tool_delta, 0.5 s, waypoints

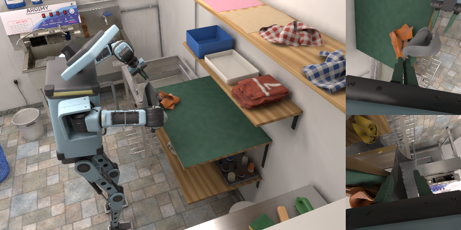R -211 1190 1445, -24 57 79, -96 1 -30, 45. L -221 956 1547, 46 88 14, -83 48 -30, 4. Base. Camera 2092, -3 64 77, 100 5 0

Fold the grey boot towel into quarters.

R498500539 L500500500500500500496 B500500500
